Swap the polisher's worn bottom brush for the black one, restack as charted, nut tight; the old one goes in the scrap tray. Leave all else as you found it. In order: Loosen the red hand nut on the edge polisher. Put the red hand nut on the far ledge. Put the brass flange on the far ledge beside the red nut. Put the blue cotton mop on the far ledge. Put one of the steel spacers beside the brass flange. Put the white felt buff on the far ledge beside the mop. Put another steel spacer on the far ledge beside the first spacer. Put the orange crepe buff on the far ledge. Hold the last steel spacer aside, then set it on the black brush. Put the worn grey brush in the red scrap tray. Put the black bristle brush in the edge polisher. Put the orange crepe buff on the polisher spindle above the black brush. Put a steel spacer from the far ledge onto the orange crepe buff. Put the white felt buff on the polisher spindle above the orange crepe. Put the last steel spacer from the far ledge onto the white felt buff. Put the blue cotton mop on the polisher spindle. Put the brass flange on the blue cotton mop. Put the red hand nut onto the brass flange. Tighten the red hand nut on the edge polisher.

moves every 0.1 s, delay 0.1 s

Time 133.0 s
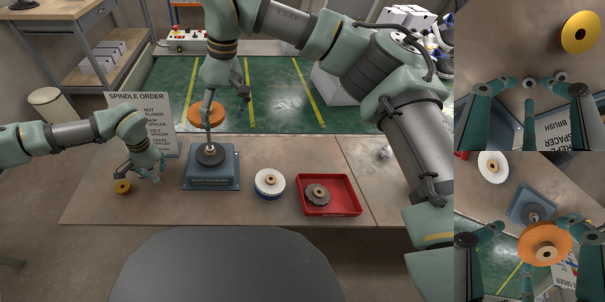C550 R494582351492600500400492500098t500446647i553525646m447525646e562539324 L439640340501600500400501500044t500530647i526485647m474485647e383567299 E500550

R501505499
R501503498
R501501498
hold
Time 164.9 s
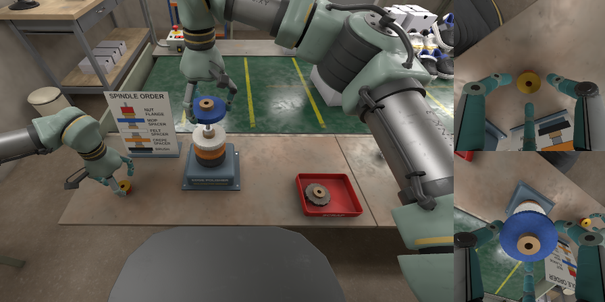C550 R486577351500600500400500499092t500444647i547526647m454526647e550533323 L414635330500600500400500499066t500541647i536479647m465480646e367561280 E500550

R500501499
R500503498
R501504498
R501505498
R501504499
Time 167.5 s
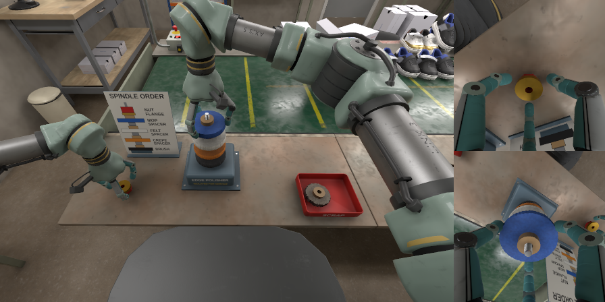C550 R486590351500600500400500499092t500444647i547527647m453526647e550542325 L414641330500600500400500499066t500541647i536479647m465480646e368563280 E500550

hold
L501498499
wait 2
Rt500506500i489494499m512495499 Lt500491500i493504500m507504500
Rt500499500i500500501m500500501 L501498499500501500500t500488500i490506500m510506500
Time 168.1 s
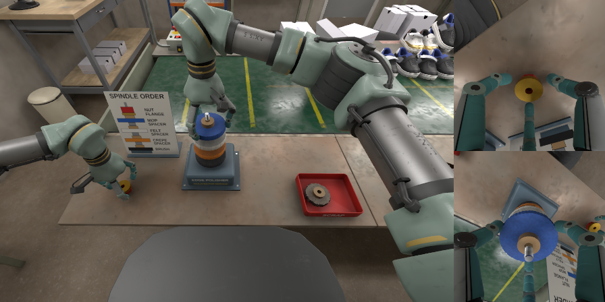C550 R486592351500600500400500499092t500444647i547527647m453526647e551543325 L414641330500600500400500499066t500541647i536479647m465480646e368563280 E500550

Rt500498500i501501500m499501500 Lt500488500i490506500m510506500
Rt500497500i502502500m498501500 L501498499500500500500t500487500i490506500m510506500
Rt500497500i502502500m497502500 Lt500499500i495503500
R501498498t500493500i507504500m493505500 Lt500494497i492505497m507504497
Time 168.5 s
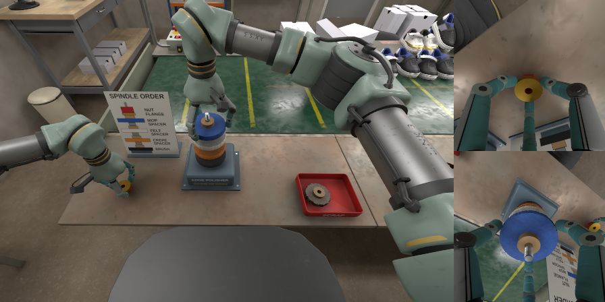C550 R486592351500600500400500499098t500442647i549528647m451527647e551543325 L414641330500600500400500500044t500528648i527484647m474485647e368563280 E500550

R501492498i507504500m493505500 Lt500488494i484510492m515508493
R502484499 Li485509493m513507494
R511479499 Lt500487495i483510492m515508493
R523480498 L501497499t500486494i481511491m517509492
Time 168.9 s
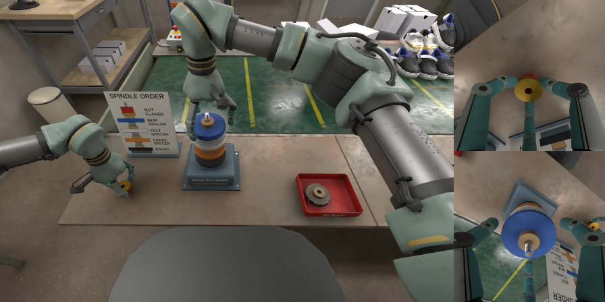C550 R486589351500600500400500499112t500435647i556532647m445532647e551541325 L414641330500600500400500500042t500528646i527485647m475486646e368563280 E500550

R542486494 L501490499t500484494i479512490m519510491
R557491488e552501497 L502479500
R567494480 L505461500
R568494472 L510445501t500485494
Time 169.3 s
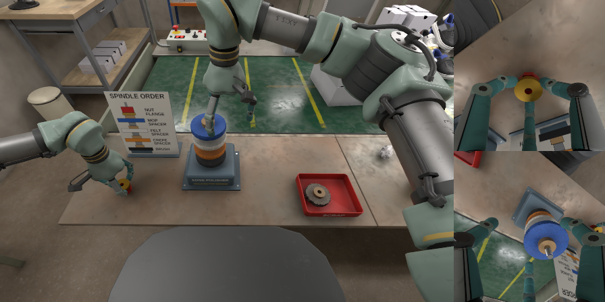C550 R501584349500600500400500499113t500435647i556532647m444532647e563538324 L415637330500600500400500500042t500528646i526485646m475486646e368562280 E500550

R565488464 L520435505e506472514
R560482459 L531434508e513470524
R555477456 L541437512
R552476457 L547440514
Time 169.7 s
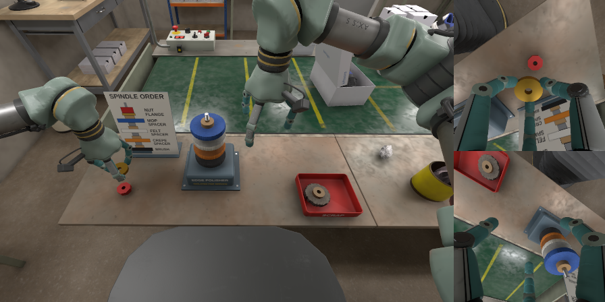C550 R523580337500600501400500499113t500435647i556532647m444532647e586539319 L422616333500600500400500500042t500528646i526485646m475486646e369554284 E500550

R545478461 L551442515
R538481467 L552442515
R527486476 L551442514i480513490m520508491
R517490484 L551443514
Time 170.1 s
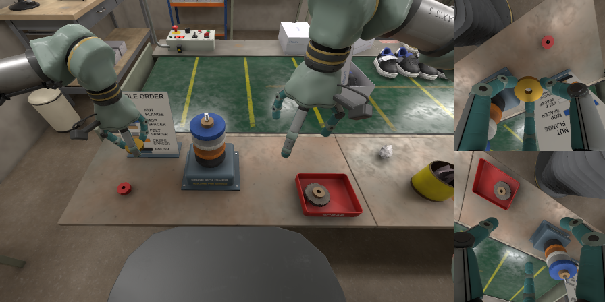C550 R538573324500600500400500499113t500435647i556532647m444532647e602535310 L439596338500600500400500500042t500528646i526485646m475486646e379543297 E500550

R508494491 L554447515
L558454516
L564466517
L568478517
